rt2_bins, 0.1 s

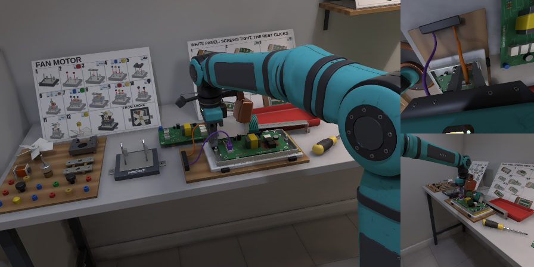R 630 314 58, 0 0 -100, 97 23 0, 23. Camera -210 266 566, 86 9 -50, 5 -100 -8

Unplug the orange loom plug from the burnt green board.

0 128 128 128 128 128 128 254
